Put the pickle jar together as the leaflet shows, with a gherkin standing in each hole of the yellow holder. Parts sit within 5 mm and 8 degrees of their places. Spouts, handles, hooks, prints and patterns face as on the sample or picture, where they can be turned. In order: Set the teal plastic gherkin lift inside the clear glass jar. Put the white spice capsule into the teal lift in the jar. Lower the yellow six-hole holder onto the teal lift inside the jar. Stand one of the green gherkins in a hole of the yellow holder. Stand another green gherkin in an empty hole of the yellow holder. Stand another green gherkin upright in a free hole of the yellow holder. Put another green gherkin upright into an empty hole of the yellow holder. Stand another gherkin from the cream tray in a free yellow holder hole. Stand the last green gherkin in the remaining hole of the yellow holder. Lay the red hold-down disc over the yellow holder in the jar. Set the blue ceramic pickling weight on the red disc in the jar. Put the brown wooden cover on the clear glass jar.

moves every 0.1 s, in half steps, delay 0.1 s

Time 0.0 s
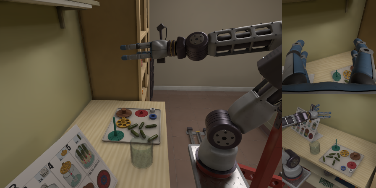C525 R490530421407510535536509593126t518426647i518574647m482574647r482426647e639518372

hold
B500503497
B500510489
B500520477
B500531464
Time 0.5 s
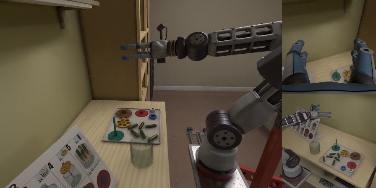C525 R491530421407510537537509592126t518426647i518574647m482574647r482426647e639518371

B499541453
B497550444
B495557436
B492563429
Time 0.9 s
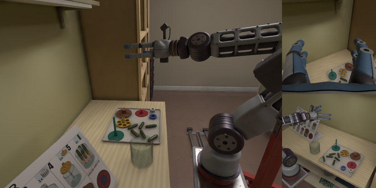C525 R496530426413510549550509586126t518426647i518574647m482574647r482426647e637518358

B488567424
B483569421
B479569420
B476567421
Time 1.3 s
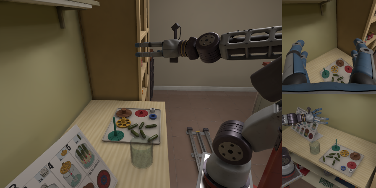C525 R511530430426510566567509574126t518426647i518574647m482574647r482426647e633518334

B474563424
B472557428
B472549435
B474541443
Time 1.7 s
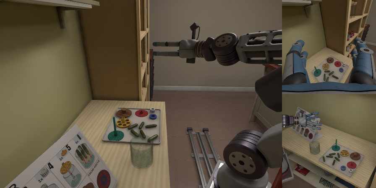C525 R532530430442510581581509558126t518426647i518574647m482574647r482426647e629518310

B477533453
B482524464
B487516476
B494507488
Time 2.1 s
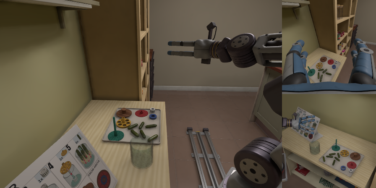C525 R546530428452510587588509547126t518426647i518574647m482574647r482426647e628518295

hold
hold
hold
hold
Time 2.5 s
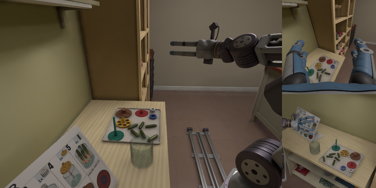C525 R548530429454510588589509546126t518426647i518574647m482574647r482426647e627518293

hold
R500504500
R499512502e497514501
R499524502e496530500
R499536502e495544497
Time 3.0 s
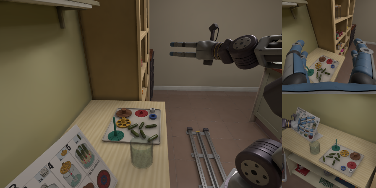C525 R548532429454510588589509546126t518426647i518574647m482574647r482426647e627519293

R500544500e495548497
R499554502e496550500
R500552500e496550498
R500546500e496550498
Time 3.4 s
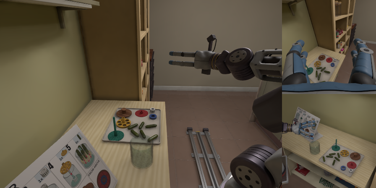C525 R548542429454510588589509546126t518426647i518574647m482574647r482426647e626528293

R502542501e496550498
R502544501e496550498
R502542501e497550496
R500542500e496550498
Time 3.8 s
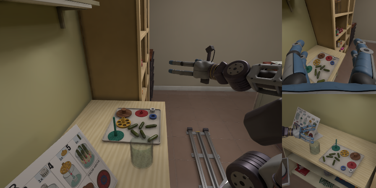C525 R548551429454510588589509545126t518426647i518574647m482574647r482426647e626538292

R500544500e499550497
R503546499e499550497
R502542501e497548496
R502542501e498548499
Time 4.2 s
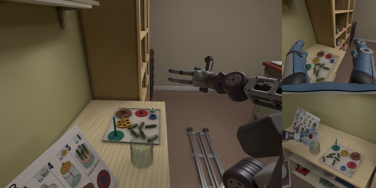C525 R548561428454510588589509545126t518426647i518574647m482574647r482426647e625551292

R500546500e500548500
R501546498e501548498
R502544501e501546498
R502544501e500546500
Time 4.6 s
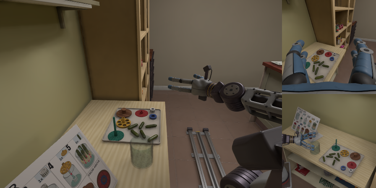C525 R548569428454510588589509546126t518426647i518574647m482574647r482426647e625558291

R502546501e500546500
R500544500e500544500
R500538500e498542499
R500528500e498540499
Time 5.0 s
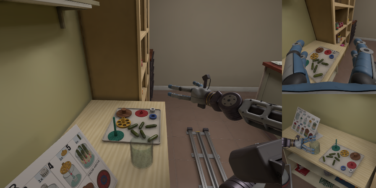C525 R548578428454510588589509546126t518426647i518574647m482574647r482426647e624568291

R502516501e498524499
hold
R500500500
hold
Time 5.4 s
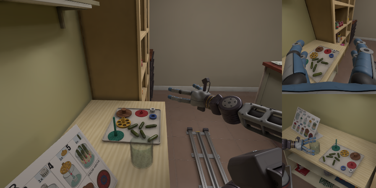C525 R548580429454510588589509546126t518426647i518574647m482574647r482426647e624573291

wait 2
R496500500500498500500
R486496502498496499500
R471490503498490499500
R455482504496484498500
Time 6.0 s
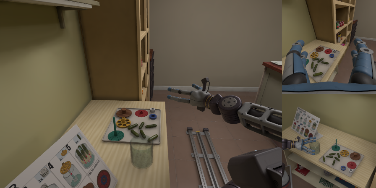C525 R547580429452511587588509547126t518426647i518574647m482574647r482426647e624572292

R441478506496480495500
R427476507492474494500
R414478505490470493500
R404480503488468489500
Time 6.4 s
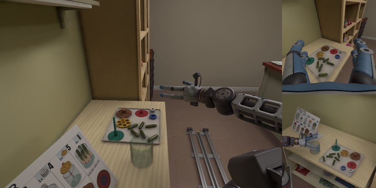C525 R535576430442515580581508558126t518426647i518574647m482574647r482426647e622567299

R400486503485468486500
R398492502482468482500
R398500502479468480500
R402510502478470477500
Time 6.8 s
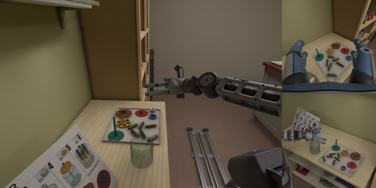C525 R515574430428530563567508573126t518426647i518574647m482574647r482426647e616558315

R411520504478474473500
R419526505478478468500
R426532509479484467500
R435536512479488467500
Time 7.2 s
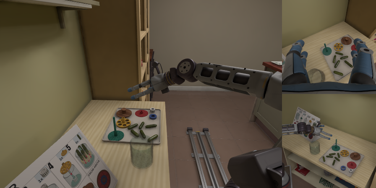C525 R496578430426552543555509583126t518426647i518574647m482574647r482426647e605552333

R445538515481492468500
R455538517485496468500
R462536517489500469500
R469532516490502470500
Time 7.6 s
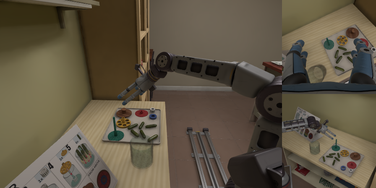C525 R485586433439573530552508585126t518426647i518574647m482574647r482426647e591549349

R476528517491504473500
R481522515495506479500
R486518511497506483500
R490512506497504487500
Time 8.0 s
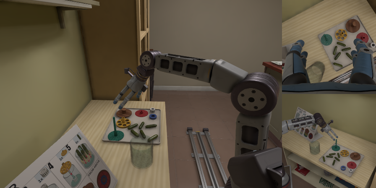C525 R480592436455585527555503584126t518426647i518574647m482574647r482426647e580550358

R495508506497502492500
R498502504
hold
hold
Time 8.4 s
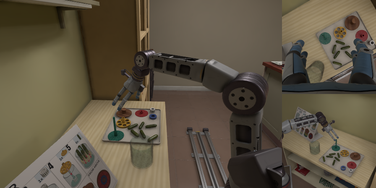C525 R479594437461588526557500582126t518426647i518574647m482574647r482426647e576551361

R487502503t500501500i500499500m500499500r500501500
R472508506t500504500i500496500m500496500r500504500
R452532511t500508500i500492500m500492500r500508500
R434554515502500501500i500496500m500496500r500504500
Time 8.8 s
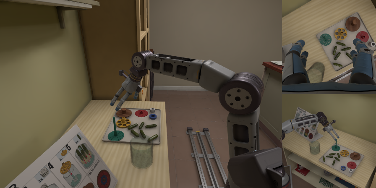C525 R475595438461588526556500583126t518429647i518571647m482571647r482429647e574552362

R426568518t500508502i500488503m500488503r500512503
R428564517t500498500i500500499m500500499r500500499
R444552514t500500499i500498499m500498499r500502499
R460536509502502501500t500501498i500501498m500501498r500499498
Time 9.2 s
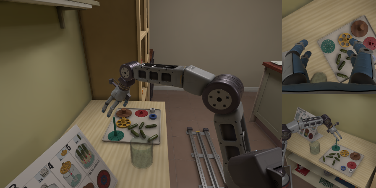C525 R461608441461588527557500582113t518434648i518563648m482563648r482437648e564555368

R480518503t500503501i500496501m500496501r500504501
R493508501t500516502i500476502m500476502r500524502
Rt500501500i500500499m500500499r500500499
R500498500i500506499m500506499r500494499
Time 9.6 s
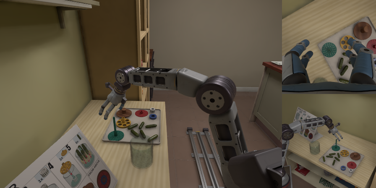C525 R457612442461588528557500582092t518444648i518552649m482552649r482448649e560557371

R500502500t500494498i500505498m500505498r500495498
R499518502t500502499i500495499m500495499r500505499
R498534504t500507499i500490499m500490499r500510499
R496542503t500510500i500490500m500490500r500510500
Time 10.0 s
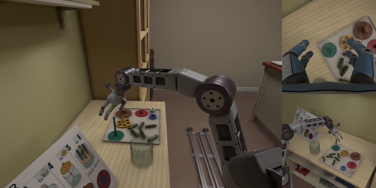C525 R457614442461588528557500582098t518441646i518555647m482555647r482445647e560557371

R499540502t500510500i500489500m500489500r500511500
R500524500t500509500i500489500m500489500r500511500
Rt500507500i500488500m500488500r500512500
Rt500507500i500488500m500488500r500512500
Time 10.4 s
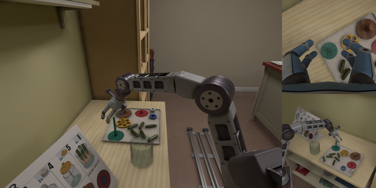C525 R457621443461588528557500582074t518453646i518542647m482542647r482458647e559557371

Rt500508500i500488500m500488500r500512500
Rt500507500i500489500m500496500r500504500
Ri500493500m500495501r500505501
Rm500495502r500505502
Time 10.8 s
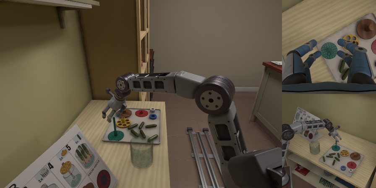C525 R457620442461588528557500582050t518462646i518528647m482531647r482469647e559557371

hold
Rm500495501r500505501
Rm500493500r500507500
Rm500493500r500507500
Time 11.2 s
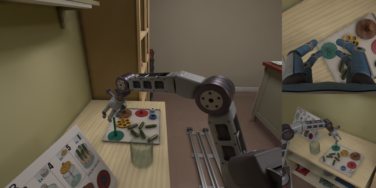C525 R457620442461588528557500582048t518462646i518527647m482526649r482474649e559557371

Rm500493500r500507500
Rm500492499r500508499
Rm500492499r500508499
Rm500492499r500508499
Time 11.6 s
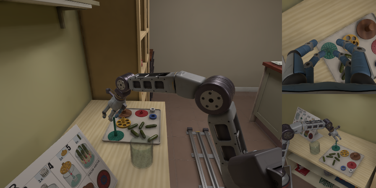C525 R457620442461588528557500582048t518462646i518527647m482517648r482483648e559557371

Rm500492499r500508499
hold
Rm500492498r500508498
R501486498500498500500m500490496r500510496
R503464495m500489495r500511495
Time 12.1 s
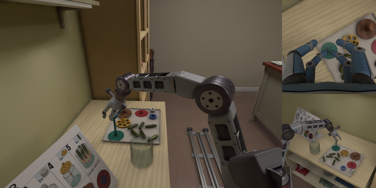C525 R457620442461588528557500582048t518462646i518527647m482512648r482488648e559557371

R516442481500498500500
R530430464500496500500m500489495r500511495
R542424449500494500500
R547424443500492500500
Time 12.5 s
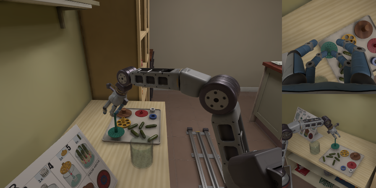C525 R460610439460588527556499583048t518462646i518527647m482511647r482489647e563555368

R552428439500492500500
R553430437498492499500
R556438434498494499500
R558446431498494499500
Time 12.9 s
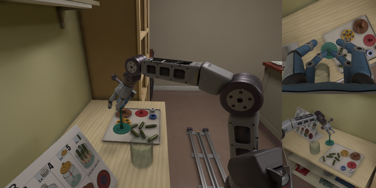C525 R471594425458588525550500586048t518462646i518527647m482511647r482489647e578551357

R563464425500494500500
R566484419501494498500
R567502422501494498500
R562516428498494499500
